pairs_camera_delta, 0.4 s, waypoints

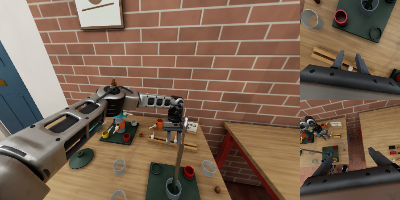R 363 25 97, 3 49 87, 100 3 -5, 110. L 120 216 511, -1 98 19, -100 -1 4, 36. Base. Camera 498, 0 -90 -43

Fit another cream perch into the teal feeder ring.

R: position x=+0 y=+0 z=+0 rotation rx=+0.0 ry=-0.1 rz=+0.0 | L: position x=+28 y=-25 z=+48 rotation rx=+14.1 ry=+12.1 rz=+3.3
